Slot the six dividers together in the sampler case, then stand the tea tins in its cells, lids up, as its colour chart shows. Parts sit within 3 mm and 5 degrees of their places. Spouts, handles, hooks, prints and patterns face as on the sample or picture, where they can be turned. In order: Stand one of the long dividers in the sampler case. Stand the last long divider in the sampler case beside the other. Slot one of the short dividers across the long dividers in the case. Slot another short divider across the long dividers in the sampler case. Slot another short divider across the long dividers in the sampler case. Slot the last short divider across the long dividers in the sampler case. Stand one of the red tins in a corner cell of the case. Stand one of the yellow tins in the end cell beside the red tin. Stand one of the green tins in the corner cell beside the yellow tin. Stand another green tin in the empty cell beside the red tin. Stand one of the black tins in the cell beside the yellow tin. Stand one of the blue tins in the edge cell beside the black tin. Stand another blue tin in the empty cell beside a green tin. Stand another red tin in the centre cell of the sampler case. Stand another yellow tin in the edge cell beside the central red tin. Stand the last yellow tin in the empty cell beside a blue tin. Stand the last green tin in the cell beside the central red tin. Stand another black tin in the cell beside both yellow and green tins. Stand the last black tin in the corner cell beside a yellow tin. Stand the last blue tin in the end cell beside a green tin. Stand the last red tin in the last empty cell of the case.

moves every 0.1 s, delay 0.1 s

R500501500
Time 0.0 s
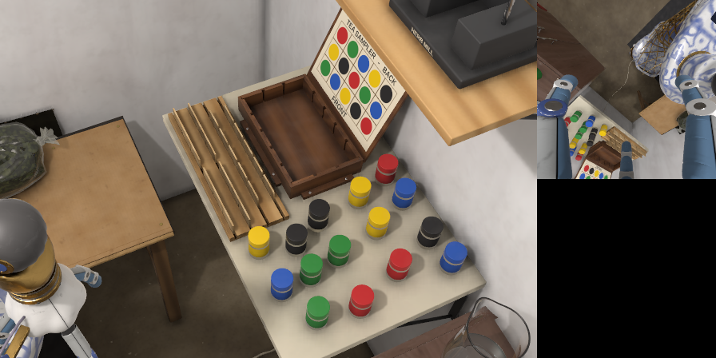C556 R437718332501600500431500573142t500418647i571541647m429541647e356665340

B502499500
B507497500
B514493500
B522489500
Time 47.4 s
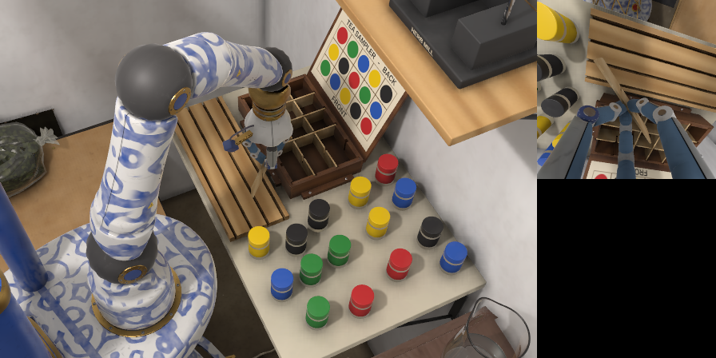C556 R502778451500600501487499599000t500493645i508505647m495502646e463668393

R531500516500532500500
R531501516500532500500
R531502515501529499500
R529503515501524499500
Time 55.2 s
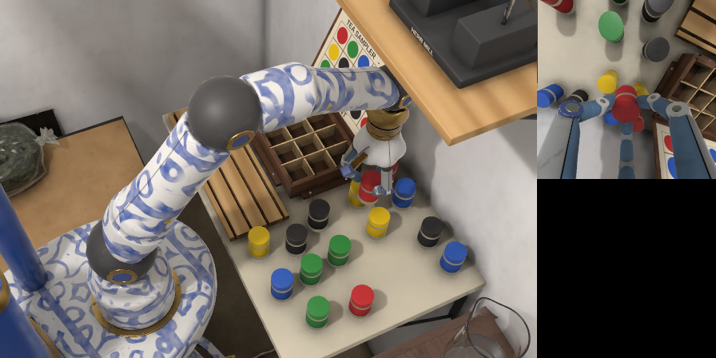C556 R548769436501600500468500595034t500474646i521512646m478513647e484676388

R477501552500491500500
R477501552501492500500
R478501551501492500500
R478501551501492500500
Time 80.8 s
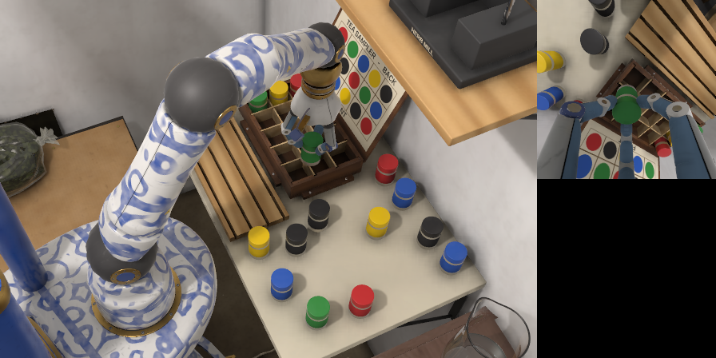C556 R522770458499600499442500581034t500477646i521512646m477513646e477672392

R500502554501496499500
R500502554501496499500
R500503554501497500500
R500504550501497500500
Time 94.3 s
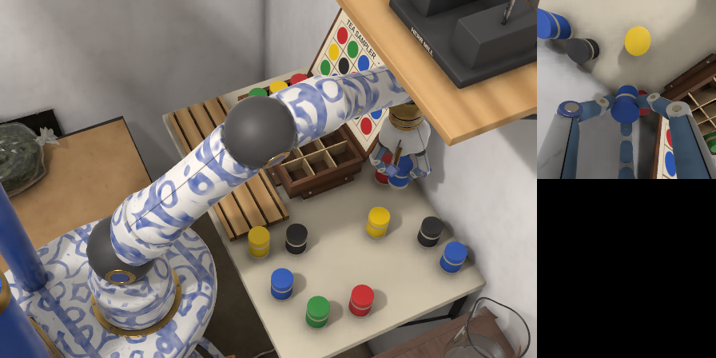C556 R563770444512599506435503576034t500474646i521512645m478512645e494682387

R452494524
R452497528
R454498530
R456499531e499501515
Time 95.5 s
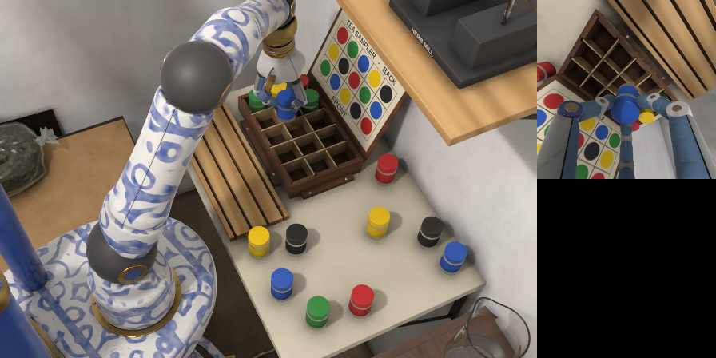C556 R506766481511599506435503576034t500474646i521512645m478512645e474674402

R484520511
R493516504
R498509499
hold
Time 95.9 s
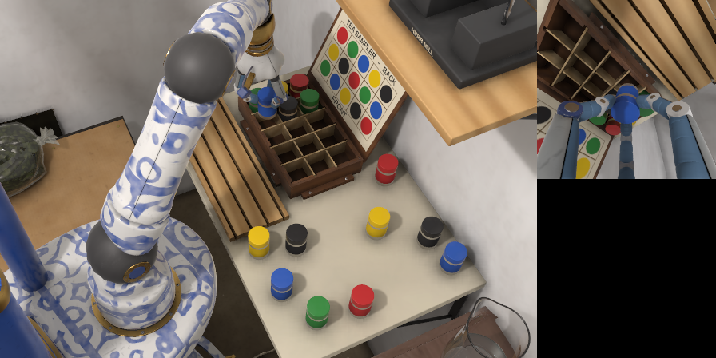C556 R499773487511599506435503576034t500474646i521512645m478512645e475676408

hold
hold
hold
R499505499499500500500
R500511500497500500500
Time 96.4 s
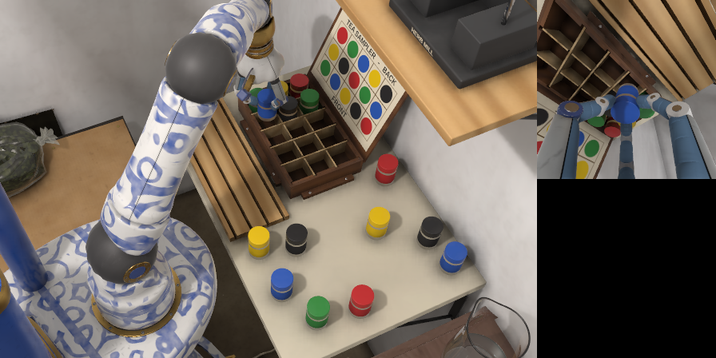C556 R499774487511599506435502576034t500474646i521512645m478512645e475677408

R500519500
R500524499499500500500
R499521498
R499514499t500515494i481490491m518489492
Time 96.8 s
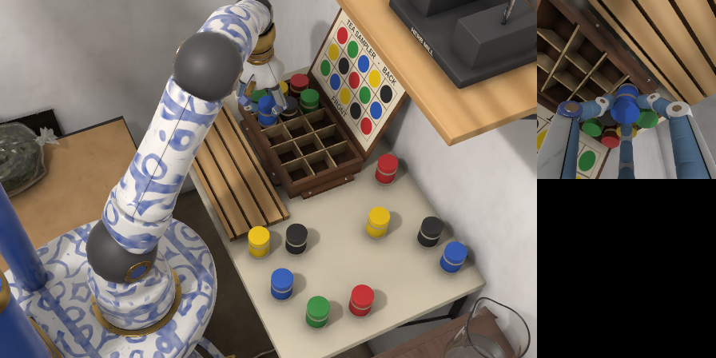C556 R499781487511599503435504576034t500474646i521512645m478512645e478679412

R499508499t500505498i493497498m506496498
R499505499t500499500i501500500m500501500
Rt500499500i501500500m499500500
Rt500498500i501501500m499501500
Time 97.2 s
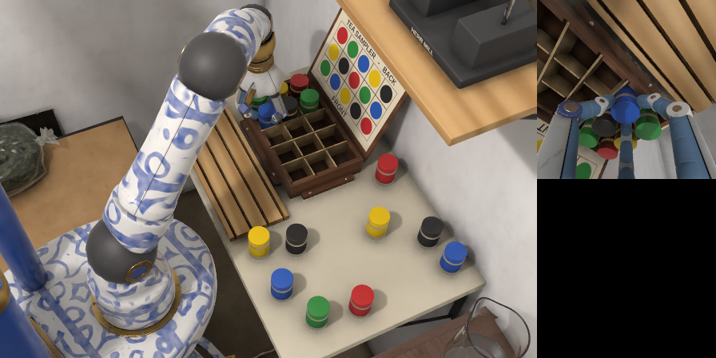C556 R499786487511599503435504576036t500473646i522512646m477513646e479681413

Rt500498500i502501500m499501500
Rt500497500i503502500m498502500
hold
R499499499i503502500m498501500
R499492499t500499500i503502500m498501500
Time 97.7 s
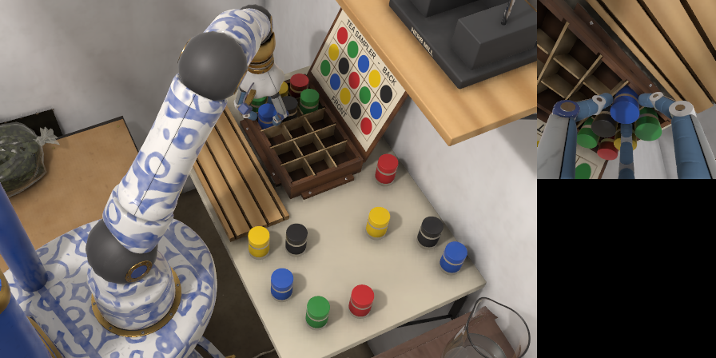C556 R499786487511599503435504576044t500469646i525514646m474515646e479681413

R499484497
R500479488t500499500
R502478476
R502484460499500501500
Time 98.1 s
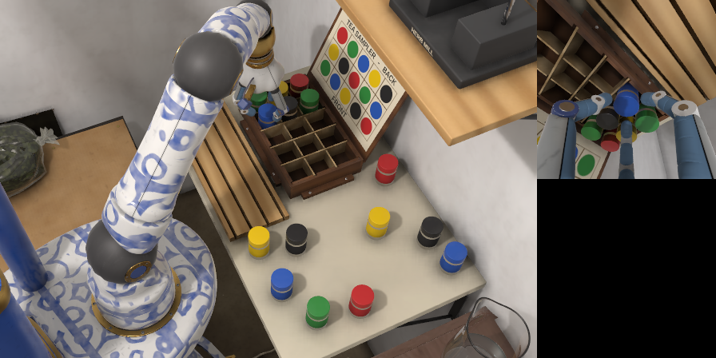C556 R499780485511599503435504576048t500468646i528516646m473516646e477678410

R503493448499500502500
R503499444
R504500443499500502500
R503500443499500503500
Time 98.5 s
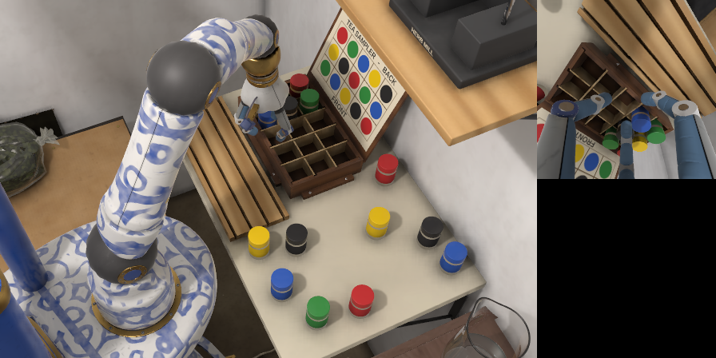C556 R501776466510599503435504576048t500468646i528516646m472516646e469670397

R504500442
R504500443499500502500m499500500
R503500443499500502500
R503500443499500502500
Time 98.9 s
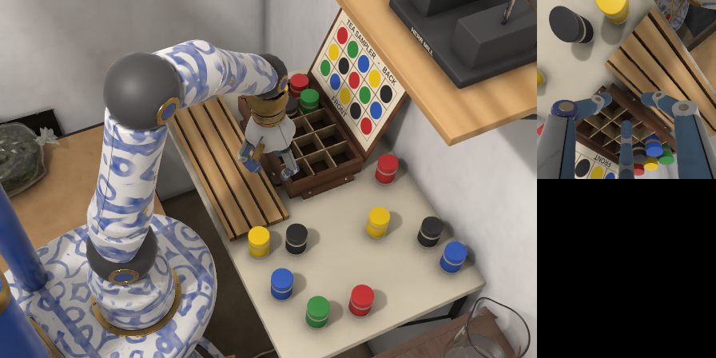C556 R504776443507600503435502576048t500468646i528516646m472516646e457665386

R503500442498500502500
R503500442498500502500
R503501443498499502500
R503501443499499502500
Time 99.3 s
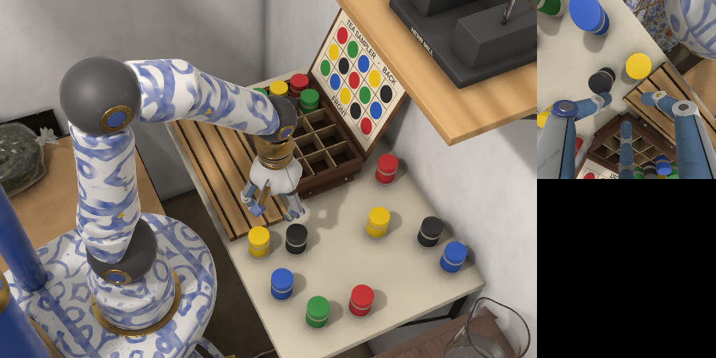C556 R506777420504600502435501576049t500468646i528516646m472516646e446664383

R503501443499500502500
R503504447498500502500
R502508454
R501511469
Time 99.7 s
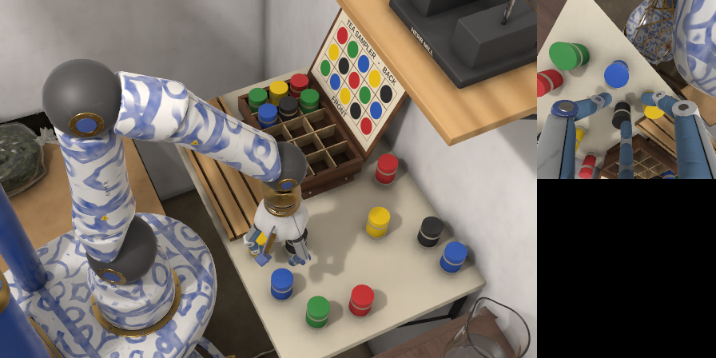C556 R508777397502600501434500576049t500468646i528516646m472516646e443664382

R500512484
R500508494
R499503498
hold
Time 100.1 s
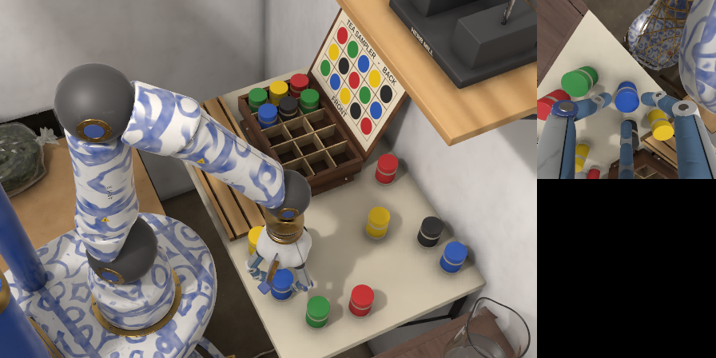C556 R509782389501600500434501575049t500468646i528516646m472516646e446664380

hold
R499509500500500501500
R498516500t500502500i498499500m502499500
R498515500t500504500i497498500m504498500
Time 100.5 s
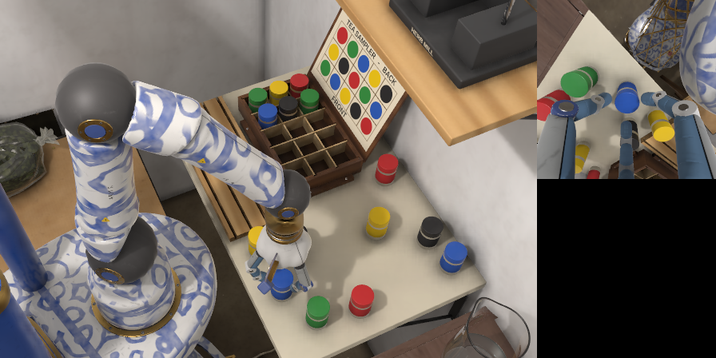C556 R509783389501600500434501575049t500468646i528516646m472516646e448664380

R498509499i497498500
R498505499t500504500i497498500m504498500
Rt500504500i497498500m504498500
R499500499i497498500
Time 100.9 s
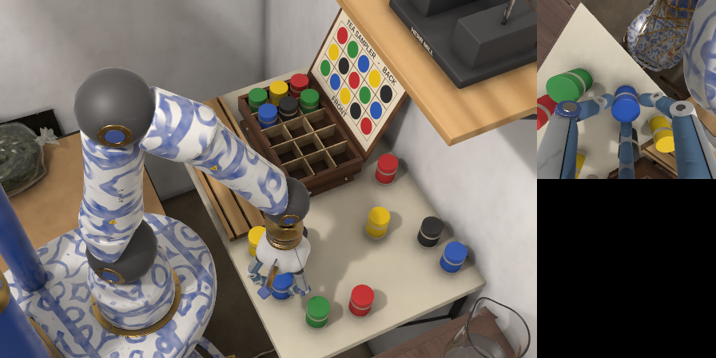C556 R509788389500600500434500575041t500472646i525514646m475514646e452664379

Rt500499500i496498500m499500500
Rt500504499i495497498m505497498
R499499498t500513495i485492493m516491493
R499493498t500516494i483490491m520489491
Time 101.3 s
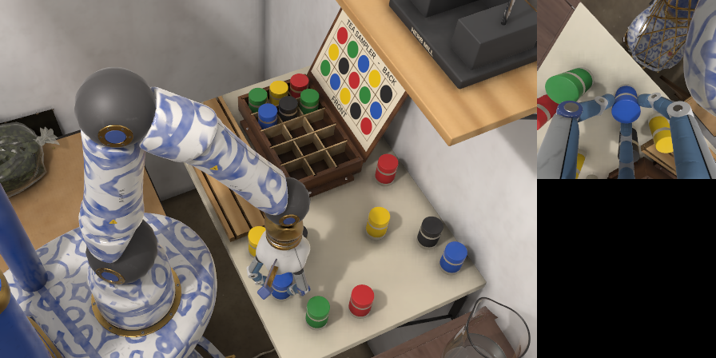C556 R509788389500600500434500575038t500473646i522513646m476513646e452664379

R499485499
R500471502
R501459507
R504463522t500515493i482490491m519489490
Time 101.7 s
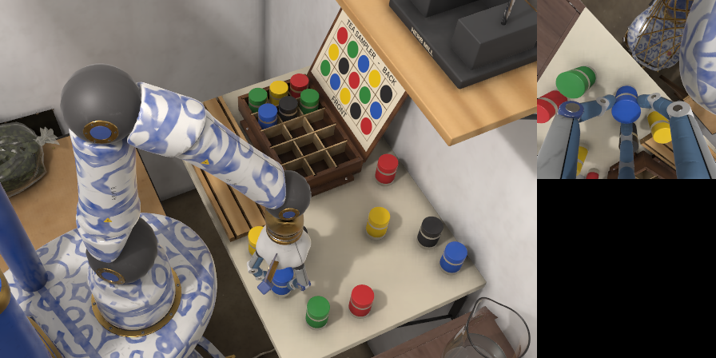C556 R509781390500600500434501575035t500475646i522512646m478513646e446664380

R508475538t500517492i480488489m521487488
R511489550t500519491i477487487m523485486
R511497554t500520491i476486486m524485486
R512501557
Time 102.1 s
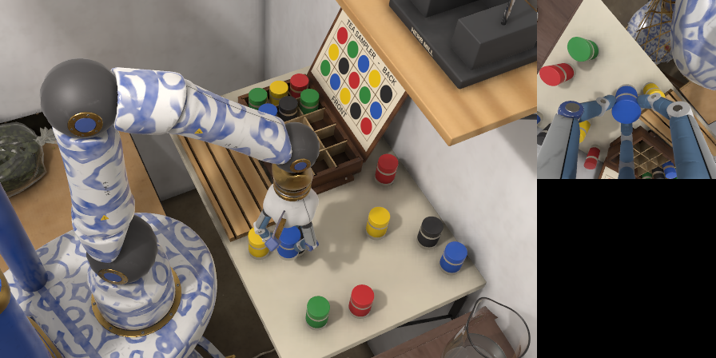C556 R512770404500600499434501575034t500475646i522512645m478513646e443664382

R512502557e554508501
R511503557e556511504
R512502557
R511502558502500500500
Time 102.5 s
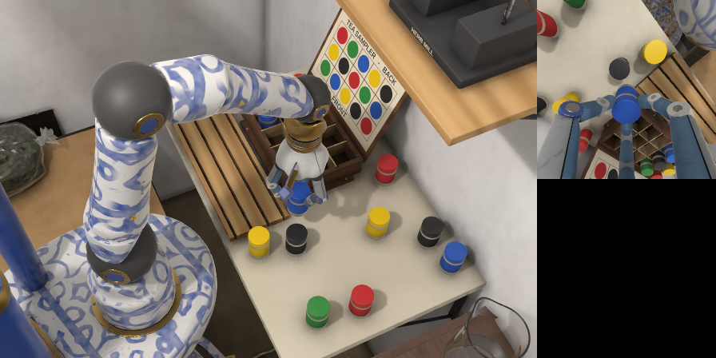C556 R516770428500600499434501575034t500475646i521512645m478513646e459665383

R511502557
R511502557
R512503558
R512503558
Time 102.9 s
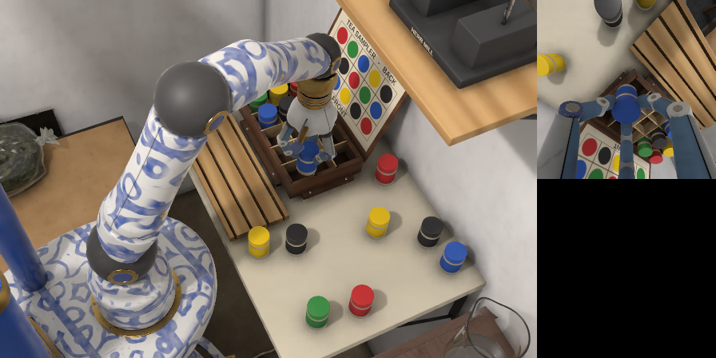C556 R521770452499600500434500576034t500475646i521512645m478513646e476672390

R512503557
R511504554
R509506548
R506508533
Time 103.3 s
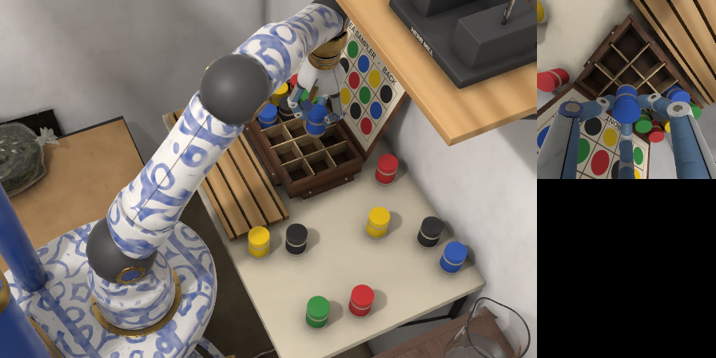C556 R525771476499600500435499576034t500475646i521512645m478513646e488683405

R503509517
R501507506t500517492i480487489m521486488
Rt500513495i484490493m516488492
hold
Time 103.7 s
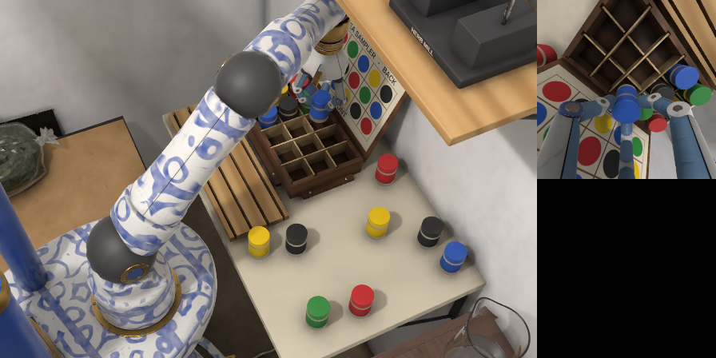C556 R527773486499600500435499576034t500475646i521512645m478513646e491689413

Rt500514494i484490492
hold
hold
R499505499500500499500
R499511499
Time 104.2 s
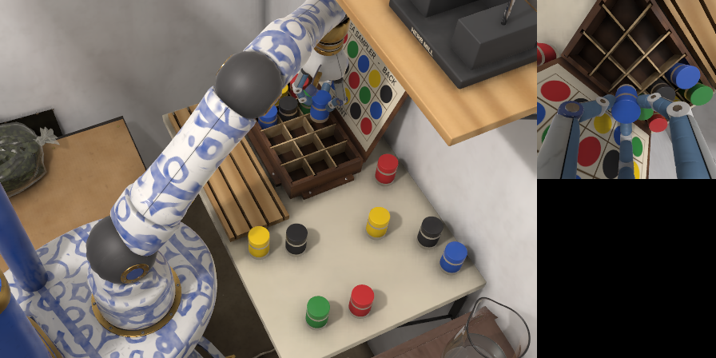C556 R527774486500600501435499576034t500475646i521512646m478512646e491689412

R499519499500500499500
R499524499
R499522499
R499515499t500511496i488492495m513492494
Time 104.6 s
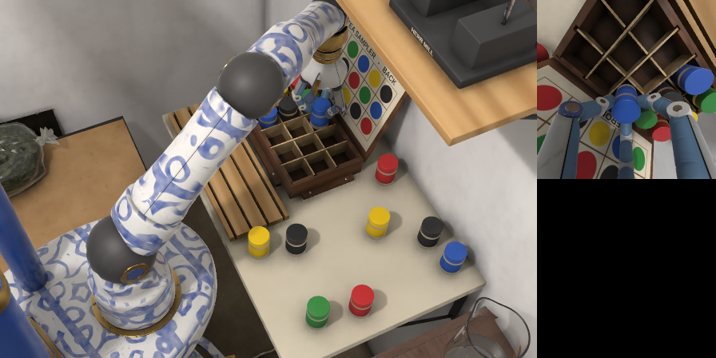C556 R527781487501600500435500576034t500475646i521512646m478512646e492691414

R499508499t500504499i496497499m505497499
R498505499t500499500i501500500m499500500
Rt500499500i501501500m499500500
Rt500498500i501501500m499501500
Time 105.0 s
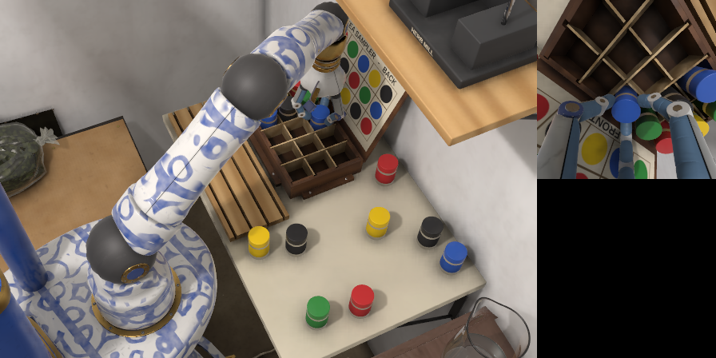C556 R527785487501600500435500576037t500473646i522512646m477513646e493692415

Rt500498500i502501500m498501500
Rt500496500i503502500m497502500
R499500498
Ri503502500m498502500
R499498499m498501500
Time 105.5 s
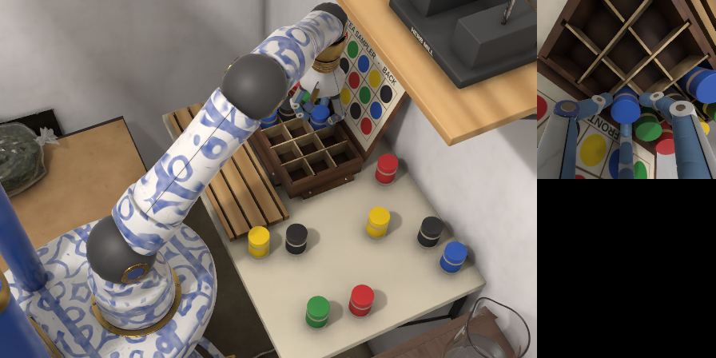C556 R527786487501600500435500576045t500469647i526514646m474515646e493692415

R499492499i502501500m499501500
R500485497m499501500
R503479488t500499500
R507477478501502500500
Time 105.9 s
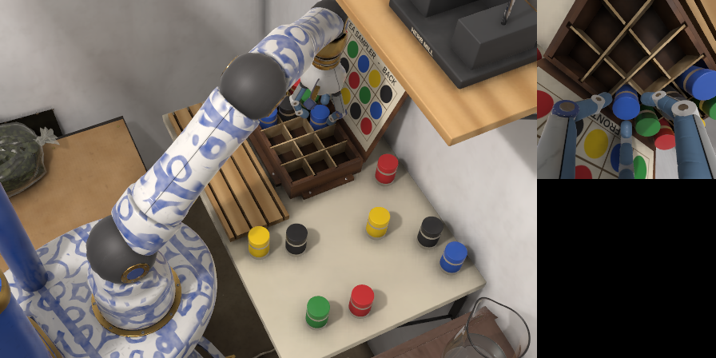C556 R528782486501600501435500576048t500468647i528516646m472516646e493691414

R513483463502505499500
R517492452504508498500
R519498447505509498500
R519500446505510499500
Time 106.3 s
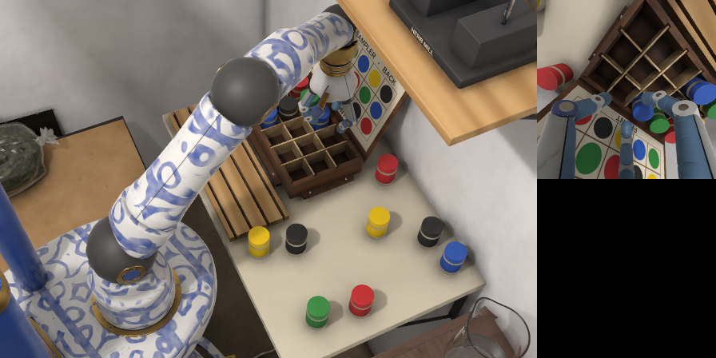C556 R533776473503600504440499580049t500467647i528516646m472516646e490683403

R520500447505510499500
R522500452505510498500
R528501467505510498500e514507485
R535503484505510498500
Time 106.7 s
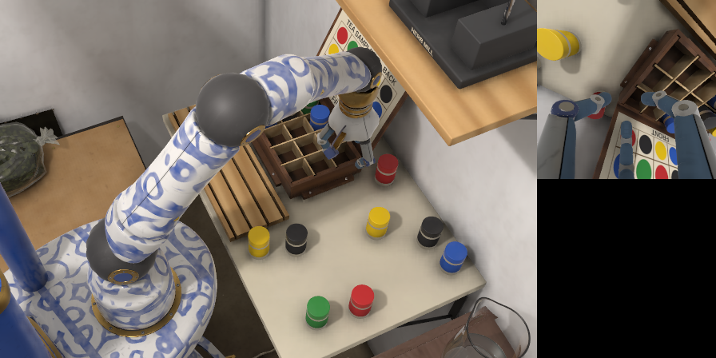C556 R543775452506599511451493587049t500467647i528516646m472516646e486677389

R538506503504508498500
R534508515503507498500
R522511515
R510512508
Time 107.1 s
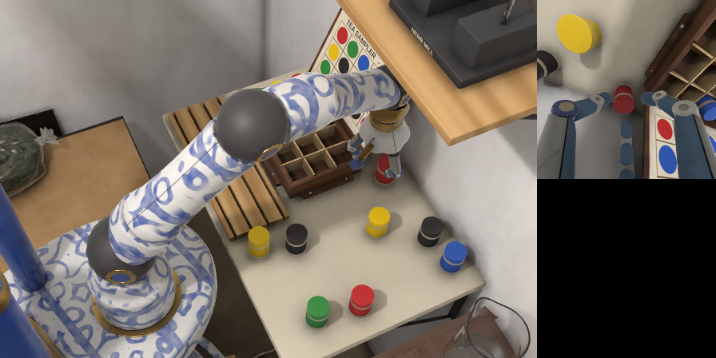C556 R558777452510598516462489592049t500467647i528516646m472516646e494683389

R502508502
R499503500
hold
hold
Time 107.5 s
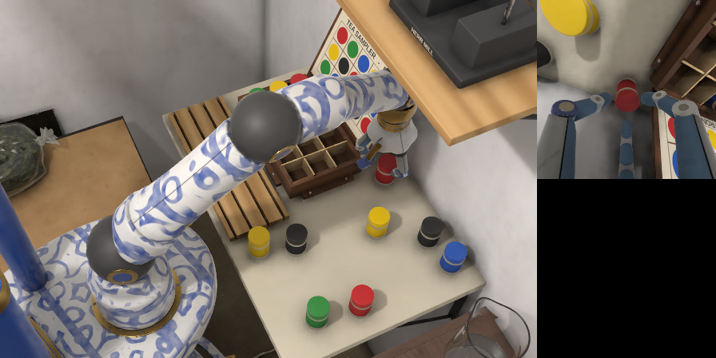C556 R561781454510598516463489592049t500467647i528516646m472516646e497686391

R499511502501501500500
R500522504t500503500i498499500m502499500
R501521504t500505500i496498500m504498500
R500511501t500505500m504498500
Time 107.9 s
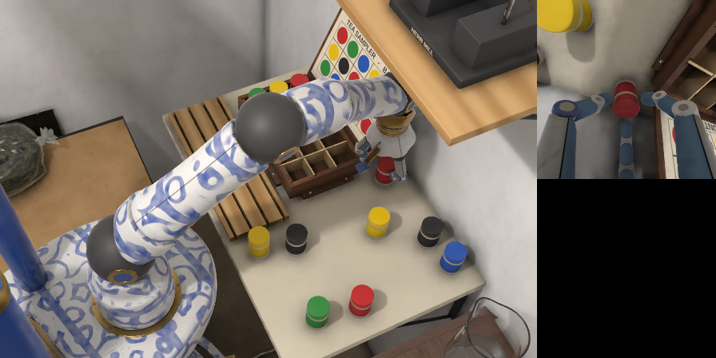C556 R561786456510598517464488593047t500469647i527515646m473516646e499688392

R499504499t500505500i496498500m504498500
Rt500505500i496498500m504498500
Rt500499500i496498500m500499500
Rt500504498i496498498m505497498
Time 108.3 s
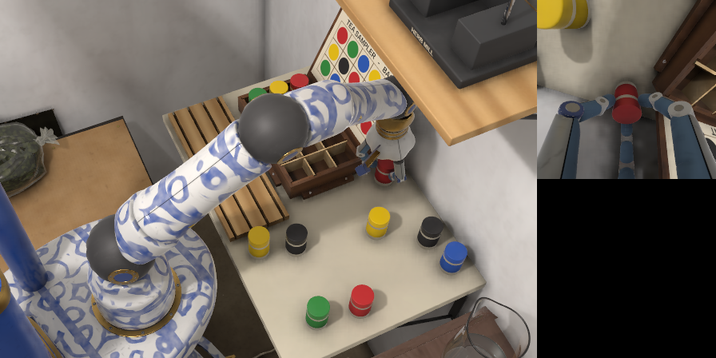C556 R561788456510598517464488593038t500474647i523514647m476514647e500689393

Rt500512495i486492493m515491493
R499499499t500517493i482490491m520489490
R499494499i483490492m519489491
R498486499t500515494
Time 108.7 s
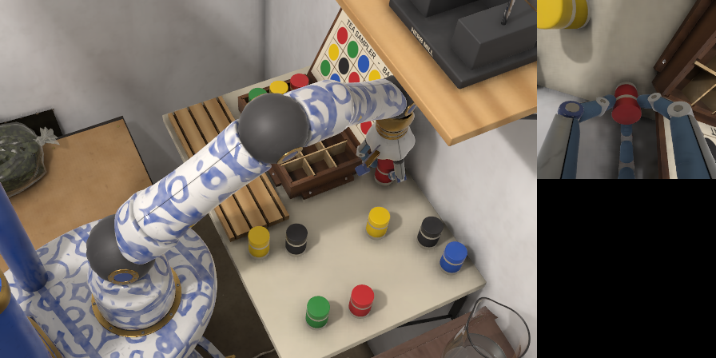C556 R561788456510598517464488593035t500475646i522513646m478513646e500689393

R495473496500498500500
R490462491500496500500
R477464483501495500500
R465472475501494500500t500517493i480488490m520488490
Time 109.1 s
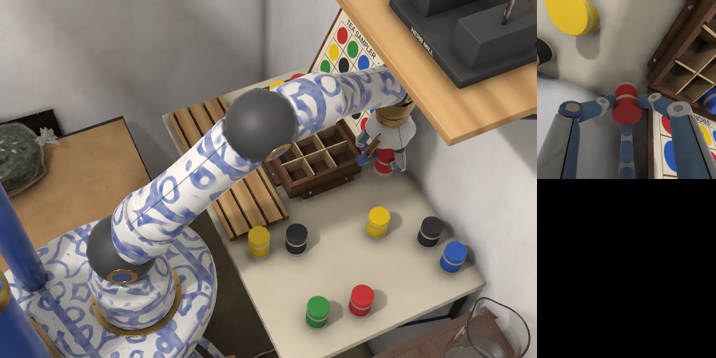C556 R559776454510598517461488591035t500475646i522513646m478513646e496684390

R456481476500492500500t500519492i478487488m523486488
R453487485500492501500t500521490i475485486m525485486
R456493507500492501500
R461496527500492501500
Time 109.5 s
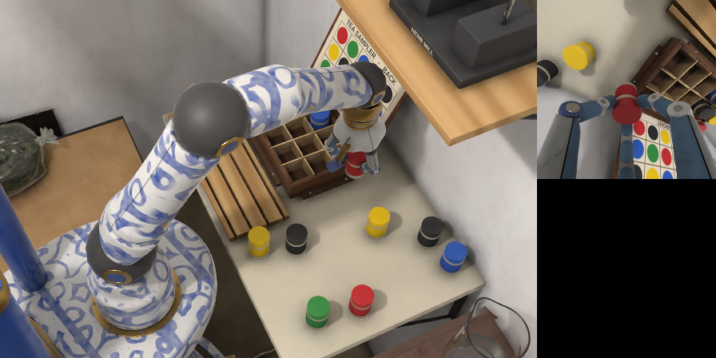C556 R541769446509598518452488587034t500475646i522512645m478513646e480673383

R465499541500491501500
R468500546500492501500
R470500547500492500500
R470502546500492500500
